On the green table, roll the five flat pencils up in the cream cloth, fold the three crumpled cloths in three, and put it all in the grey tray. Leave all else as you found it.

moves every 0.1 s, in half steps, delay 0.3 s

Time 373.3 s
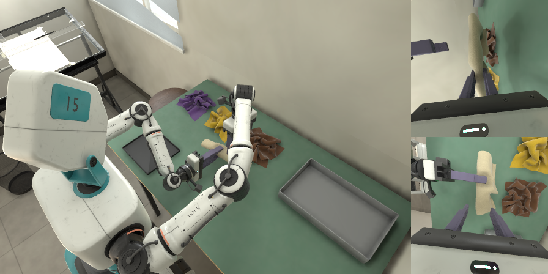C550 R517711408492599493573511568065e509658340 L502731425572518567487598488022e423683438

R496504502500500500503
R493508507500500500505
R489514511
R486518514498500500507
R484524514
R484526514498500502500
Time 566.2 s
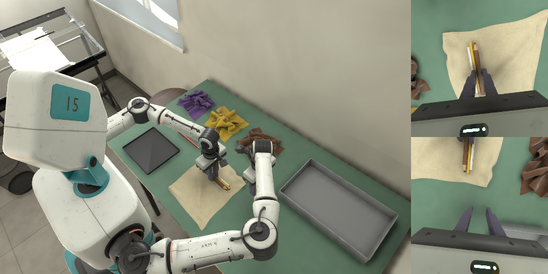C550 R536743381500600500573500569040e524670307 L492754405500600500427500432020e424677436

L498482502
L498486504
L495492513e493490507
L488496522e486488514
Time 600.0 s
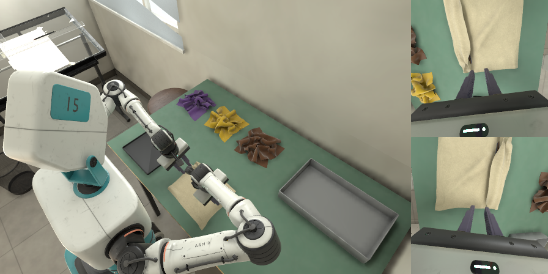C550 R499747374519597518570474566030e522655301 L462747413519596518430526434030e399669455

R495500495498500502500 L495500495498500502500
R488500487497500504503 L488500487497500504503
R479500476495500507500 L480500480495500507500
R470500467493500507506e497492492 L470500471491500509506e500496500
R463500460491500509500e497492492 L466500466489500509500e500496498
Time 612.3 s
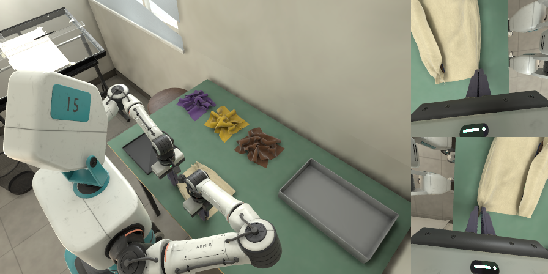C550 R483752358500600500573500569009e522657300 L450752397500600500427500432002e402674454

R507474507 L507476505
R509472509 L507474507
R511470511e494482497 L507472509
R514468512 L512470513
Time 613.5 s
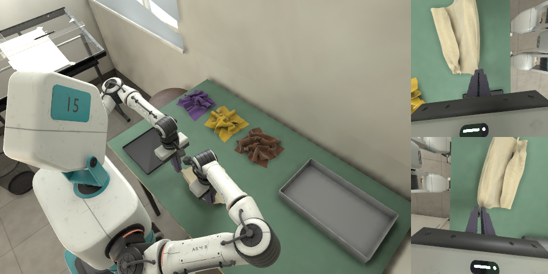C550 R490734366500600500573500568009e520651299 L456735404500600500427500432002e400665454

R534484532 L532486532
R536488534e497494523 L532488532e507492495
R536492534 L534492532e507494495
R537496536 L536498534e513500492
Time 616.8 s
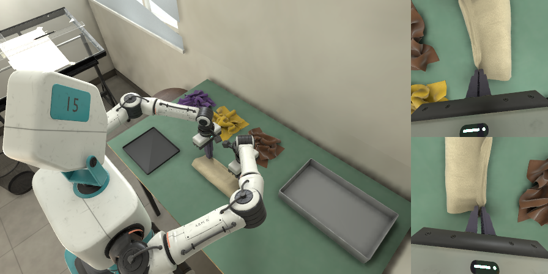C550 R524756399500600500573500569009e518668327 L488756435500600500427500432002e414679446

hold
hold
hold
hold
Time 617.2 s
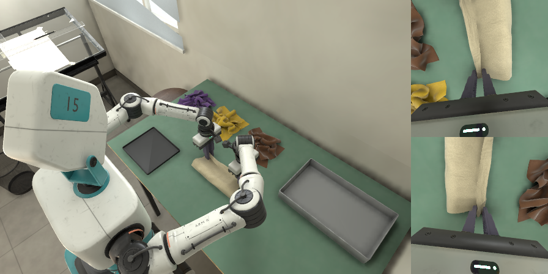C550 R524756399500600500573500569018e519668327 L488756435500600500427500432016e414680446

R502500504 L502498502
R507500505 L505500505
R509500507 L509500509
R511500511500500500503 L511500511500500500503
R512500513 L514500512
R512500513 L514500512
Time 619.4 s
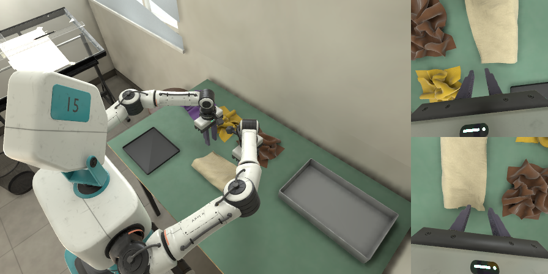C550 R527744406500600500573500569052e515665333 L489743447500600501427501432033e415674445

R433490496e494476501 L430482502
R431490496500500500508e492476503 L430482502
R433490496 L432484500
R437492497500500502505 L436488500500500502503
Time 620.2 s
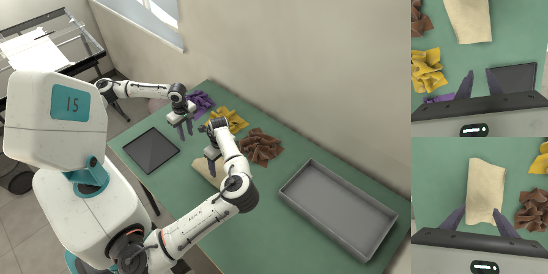C550 R500739405500600500573499568083e513657332 L461734449501600501427501432037e388669459

R490498499 L490498501
R498500500500500500503
L500500500
hold
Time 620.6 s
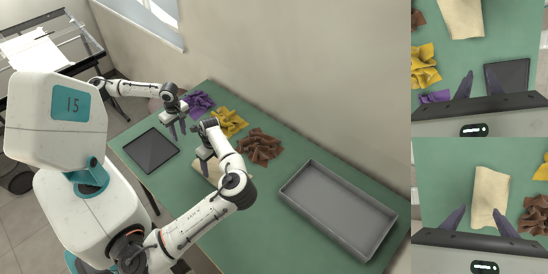C550 R493738405500600500573500568083e512655334 L454733448500600501427501432040e380668461

hold
hold
hold
hold
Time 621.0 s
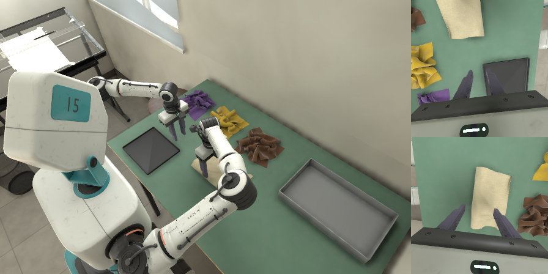C550 R493738405500600500573500568086e512655334 L454733448500600500427500432040e380668461

R500510500
R500520502500500500494
R498532504
R498538504500500500492
R500540504
R500536504
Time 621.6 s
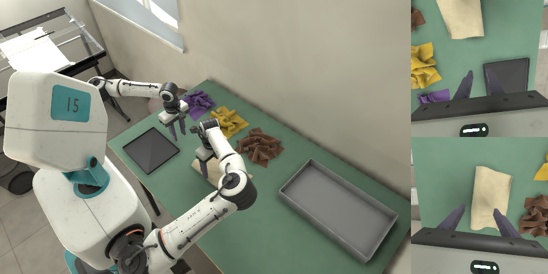C550 R493740405500600500573500568086e512656334 L454733448500600500427500432040e380668461

R500530502
R500522500
R500518500
R500518500500500500496
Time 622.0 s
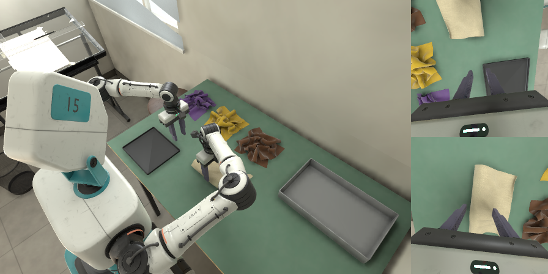C550 R493749406500600499573500568078e512661336 L454733448500600500427500432040e380668461

R500518500e500502500
R500516500e500502500
R500512500e500502500
R500512500
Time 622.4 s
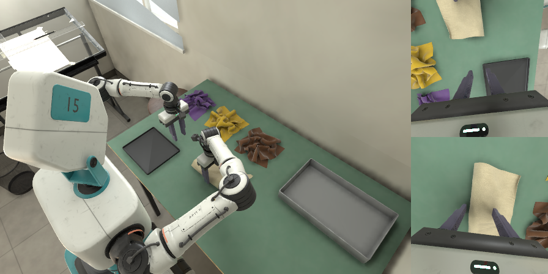C550 R493753406500600500573500568078e512663337 L454733448500600500427500432040e380668461

R500508500
R500504498
R500502498
R500502498500500500494
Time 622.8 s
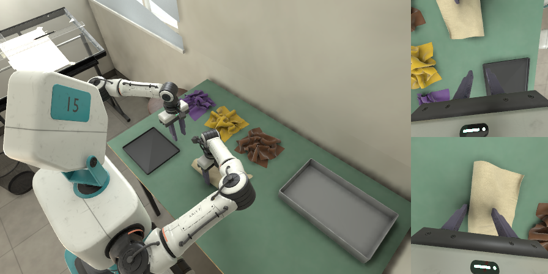C550 R493757406500600500573500568074e512664338 L454733448500600500427500432040e380668461

hold
hold
hold
hold
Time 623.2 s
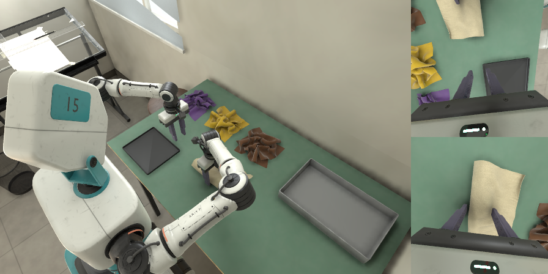C550 R493757406500600500573500568074e512664338 L454733448500600500427500432040e380668461

hold
R498502498500500502496
hold
R498500498500500500497
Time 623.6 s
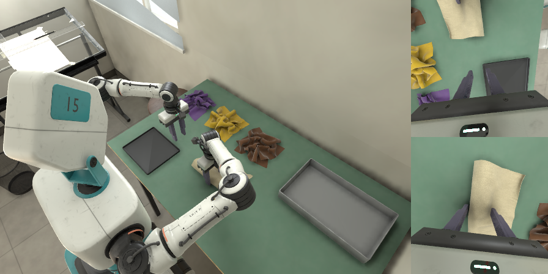C550 R493757406501600500573500568069e512664338 L454733448500600500427500432040e380668461

hold
hold
hold
hold
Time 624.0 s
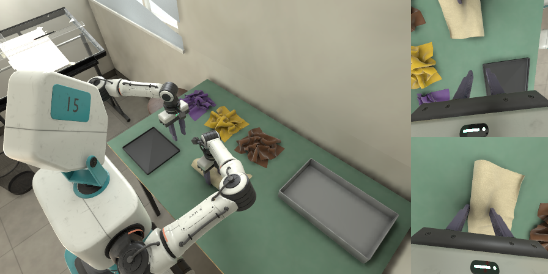C550 R493757405500600500573500568062e512664337 L454733448500600500427500432040e380668461

hold
R500500500500500500497
R500502500500500500496
R500502500500500500509
R500500500500500500497
R500500500
hold
R500500500500500500497
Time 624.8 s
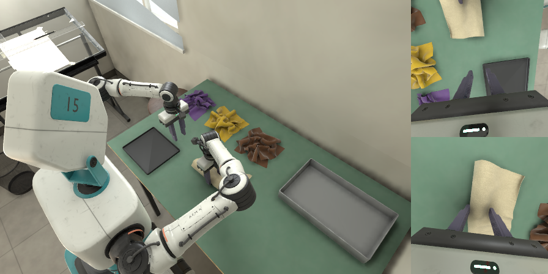C550 R493757405500600500573500569058e512664337 L454733448500600500427500432040e380668461

R500500500500500500496
hold
R500500500500500500497
hold
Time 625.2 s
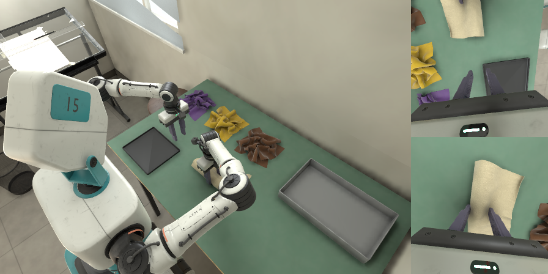C550 R493757405500600500573500569055e512664337 L454733448500600500427500432040e380668461

R500502500500500500497
hold
hold
hold
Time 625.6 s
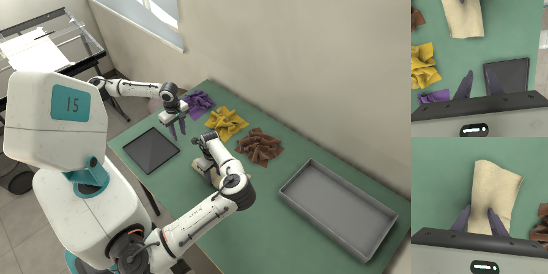C550 R493757405500600500573500569051e512664337 L454733448500600500427500432040e380668461

hold
hold
hold
hold
hold
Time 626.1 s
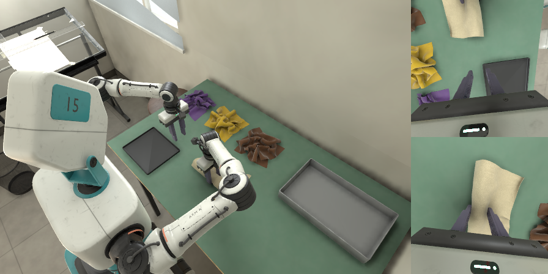C550 R493757405501600500573500569048e512664337 L454733448500600500427500432040e380668461

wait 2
R500498500500500500497
R500496500500500500496
R500492500500500502509
R500488500
R502486500500500500497
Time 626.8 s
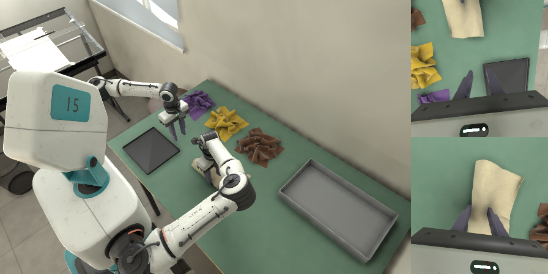C550 R493757405501600500573500569048e512664337 L454733448500600500427500432040e380668461

R502484500500500498497
R500482500
R500482500
R500482500500500502497
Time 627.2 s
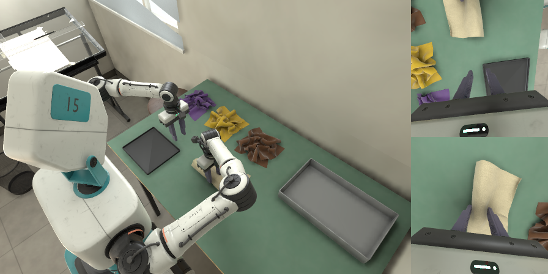C550 R493754405500600500573500569047e513663337 L454733448500600500427500432040e380668461

R500486500
R502492500
hold
R500500500500500500497
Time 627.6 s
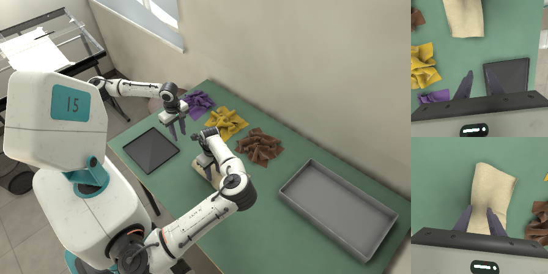C550 R493750405500600500573500569044e512661336 L454733448500600500427500432040e380668461

R500500500
R500500500500500500506
hold
R500500502500500500528
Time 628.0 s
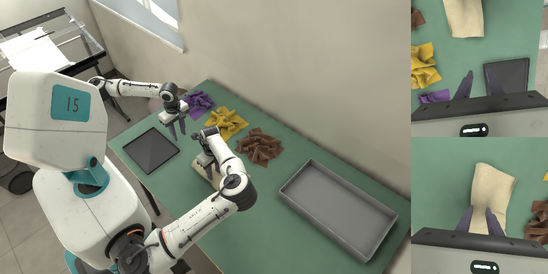C550 R493750405500600500573500569037e513661335 L454733448500600500427500432040e380668461

hold
R500500502500500500522
hold
hold
R500502502
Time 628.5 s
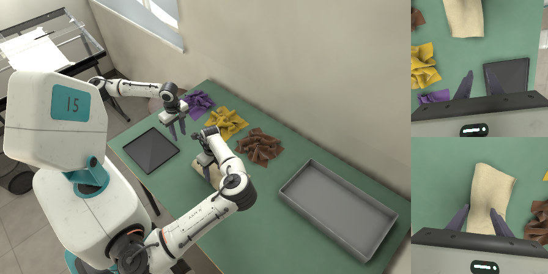C550 R493750405500600500573500569075e512661336 L454733448500600500427500432040e380668461

R500506502
R500512500
R500518500
R500520500
R500522500
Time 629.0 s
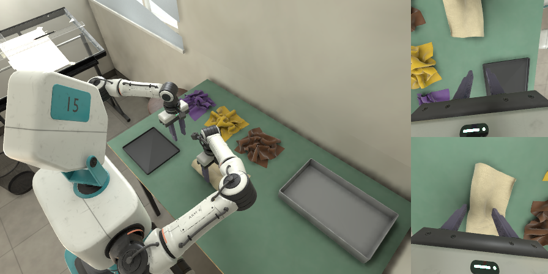C550 R493751406500600500573500569076e512661336 L454733448500600500427500432040e380668461

R500520500
R500518500
R500516500
R500512500
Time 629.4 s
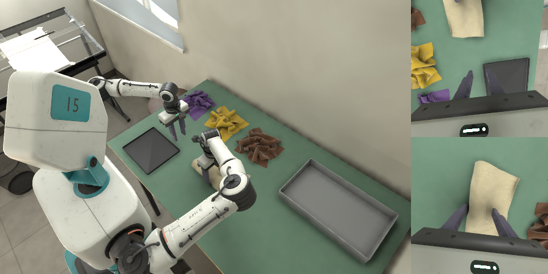C550 R493755406500600500573500569076e512663337 L454733448500600500427500432040e380668461

hold
hold
R502502502500500500497
hold
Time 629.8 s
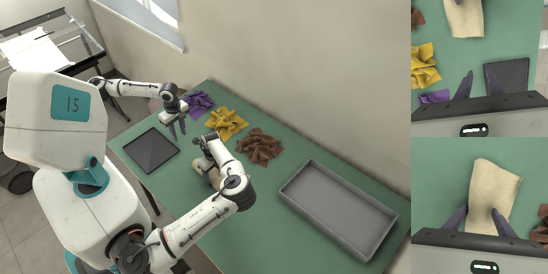C550 R493758406500600500573500569076e513665337 L454733448500600500427500432040e380668461

R500502500500500500493
hold
R498500498498500500494
R498500496
R498502496500500500495
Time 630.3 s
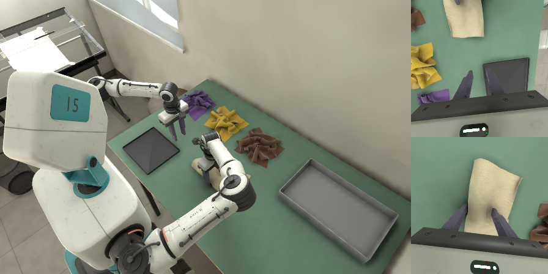C550 R493758406500600501573500569069e513665337 L454733448500600500427500432040e380668461

R498502496
hold
hold
R498500500498500502497
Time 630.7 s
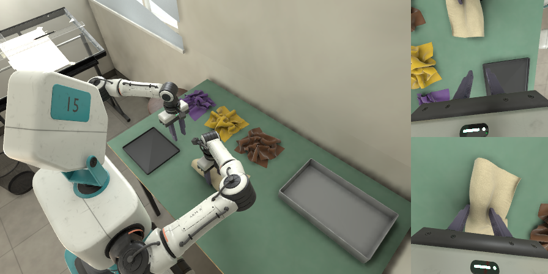C550 R493758405500600500573500568058e512665337 L454733448500600500427500432040e380668461

R498500498498500502496
R498502498500500500500
hold
hold
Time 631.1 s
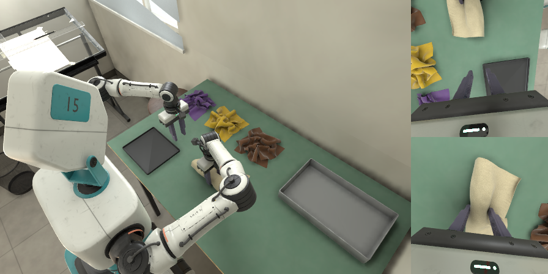C550 R493758405500600500573500568055e513665337 L454733448500600500427500432040e380668461

hold
R500500500500500500497
R500502500500500500496
hold
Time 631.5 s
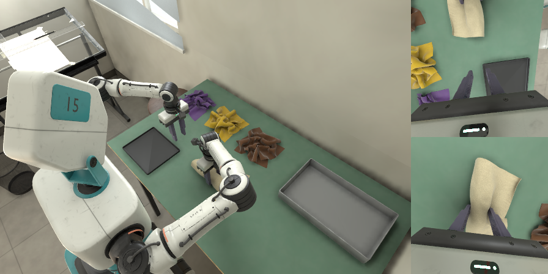C550 R493758405500600500573500568054e513665337 L454733448500600500427500432040e380668461

R500500500498500502497
hold
R500502500500500500497
hold
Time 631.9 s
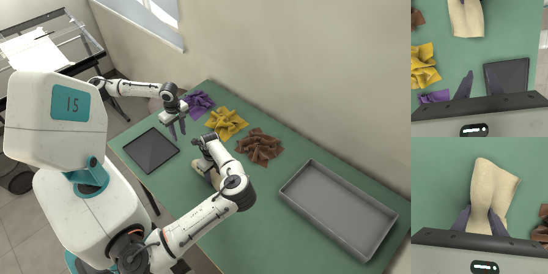C550 R493758405501600500573499568051e513665337 L454733448500600500427500432040e380668461

R500502500500500500497
hold
R500502500500500500497
hold
